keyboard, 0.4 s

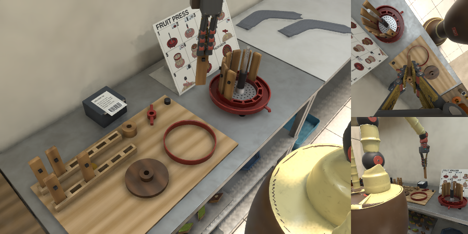R 88 522 778, -1 100 0, 15 0 -99, 11. Base. Camera 884, 1 72 69, 100 -1 0

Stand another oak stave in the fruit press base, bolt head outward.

> d93 r36 w60 e12 x4
